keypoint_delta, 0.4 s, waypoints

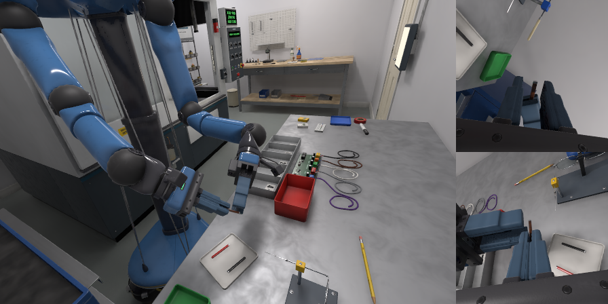R -49 339 355, 80 60 0, -28 38 -88, 3. L -11 344 367, -27 38 -88, 16 -89 -43, 26. Camera 516, -5 48 88, 99 11 0

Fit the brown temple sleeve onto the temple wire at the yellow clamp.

R508465506503494464504486471 L530460530506464483494536517
